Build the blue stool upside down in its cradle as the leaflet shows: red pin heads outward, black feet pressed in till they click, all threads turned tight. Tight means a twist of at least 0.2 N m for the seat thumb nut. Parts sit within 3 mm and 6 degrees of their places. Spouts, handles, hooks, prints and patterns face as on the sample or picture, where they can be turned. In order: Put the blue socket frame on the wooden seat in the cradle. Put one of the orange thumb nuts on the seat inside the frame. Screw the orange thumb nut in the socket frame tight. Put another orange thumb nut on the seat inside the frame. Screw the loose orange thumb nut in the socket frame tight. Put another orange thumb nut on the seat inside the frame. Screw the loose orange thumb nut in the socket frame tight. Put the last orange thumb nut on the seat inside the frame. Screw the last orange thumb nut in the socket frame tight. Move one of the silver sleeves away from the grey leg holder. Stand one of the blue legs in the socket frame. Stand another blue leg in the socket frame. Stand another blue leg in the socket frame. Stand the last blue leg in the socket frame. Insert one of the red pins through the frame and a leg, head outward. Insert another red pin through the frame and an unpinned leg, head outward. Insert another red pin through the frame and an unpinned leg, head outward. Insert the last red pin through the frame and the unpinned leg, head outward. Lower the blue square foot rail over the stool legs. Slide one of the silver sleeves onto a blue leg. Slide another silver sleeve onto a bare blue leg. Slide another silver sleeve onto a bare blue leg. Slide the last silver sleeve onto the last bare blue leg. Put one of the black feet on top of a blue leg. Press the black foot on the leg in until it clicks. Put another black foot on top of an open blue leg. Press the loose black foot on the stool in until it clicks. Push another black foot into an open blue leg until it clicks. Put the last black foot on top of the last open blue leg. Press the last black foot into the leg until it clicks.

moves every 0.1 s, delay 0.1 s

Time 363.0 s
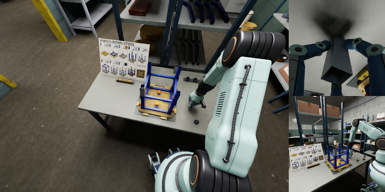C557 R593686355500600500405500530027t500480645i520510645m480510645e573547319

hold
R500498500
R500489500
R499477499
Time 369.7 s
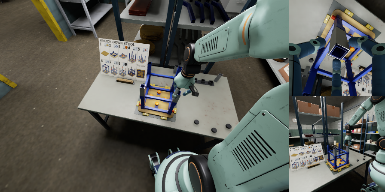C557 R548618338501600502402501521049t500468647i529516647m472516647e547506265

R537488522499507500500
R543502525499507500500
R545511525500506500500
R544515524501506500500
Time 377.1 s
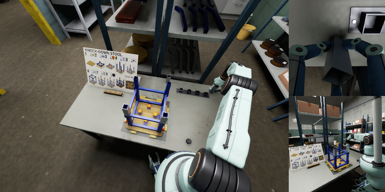C557 R649686388500600499426500567026t500481645i520509646m480510645e601594323

R498481500
R490469499500498500500i486494494
R477463495500496500500
R465461491500495500500
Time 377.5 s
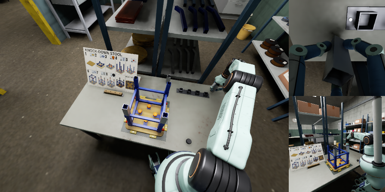C557 R646676388500600500425500566026t500481645i520509646m480510645e597578322

R459464489500494501500
R456466488500494501500
R455469488499494500500
R455469488499494500500
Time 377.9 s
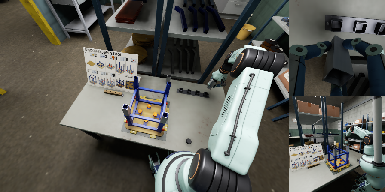C557 R628661383500600501419500559026t500481645i520509646m480510645e585554319

R453469487499494501500
R453469486499494501500
R455470486499494501500
R455470486500494501500i485495494m514495494
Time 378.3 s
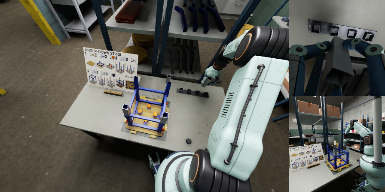C557 R608648378500600500414500551026t500481645i520509646m480510645e573537312

R455469486500494501500
R456468486499494501500
R457468485499493500500
R457468485499493500500
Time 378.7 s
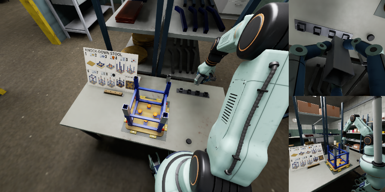C557 R588635372500600500410500543026t500481645i520510646m480510645e561524301

R456467484499494501500
R456468484499494501500
R456469484500494501500
R455470484500494501500
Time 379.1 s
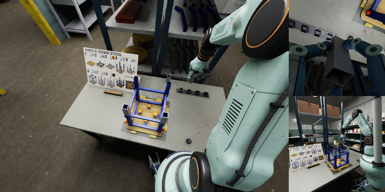C557 R569621364500600500406500534026t500481645i520510646m480510645e552515288

R454473484499494501500
R452477484499494501500
R453483484499494500500
R458489487500495500500
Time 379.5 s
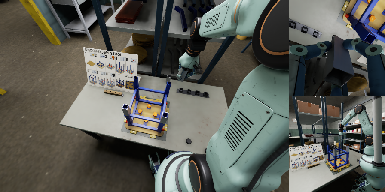C557 R549610357500600500403500526026t500481645i520510646m480510645e547510278

R468497491500496501500
R481501495
R492501499
hold
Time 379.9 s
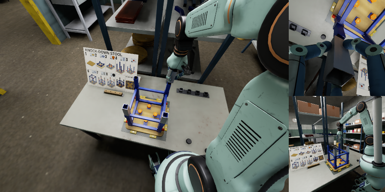C557 R537609354500600500402500521026t500481645i520510646m480510645e545509276

Rt500506498i485495493m515496494
hold
R500504500
R500511499500499501500
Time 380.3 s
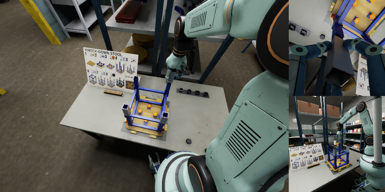C557 R537609354499600500402499521026t500481645i520510646m480511646e545510276

R499514499
R500513499
R500509499i484496493
hold
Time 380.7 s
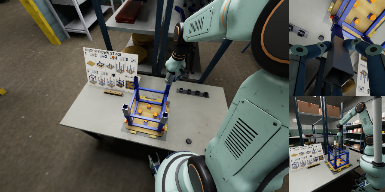C557 R537614354498600500402498520026t500481645i520510646m480511646e545510278

hold
Rt500505498
hold
R500505500
R500515500
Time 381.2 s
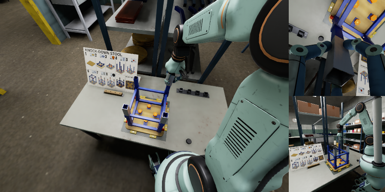C557 R537615354498600500402498520026t500482645i519510646m480511646e545510278

R500524500
R500530500
R500531500
R500528500
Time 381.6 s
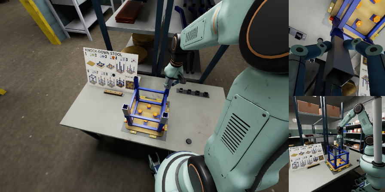C557 R537626353498600500402498520026t500482645i519510646m480511646e544513285

R500522500m516495493
R500516499
R500509500
R500503500
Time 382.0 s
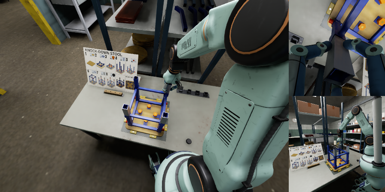C557 R536635353498600500402498520026t500482645i519510646m480511646e543515289

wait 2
Rt500503499i488496495m512497496
R500500500t500501500i496499499m504499499
Rt500499500i501501500m499500500
R500498500t500497500i503502500m497502500
R500489500t500495500i504502500m496502500
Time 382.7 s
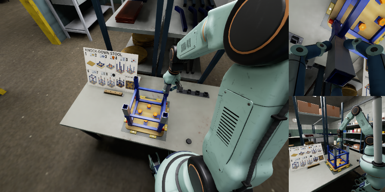C557 R536635353498600500402498520030t500480645i521511646m478511646e543515288

R500477500t500488501i508505500m492506500
R500464500i506504500m495504500
R500456503499499500500t500492501
R503460515499498500500
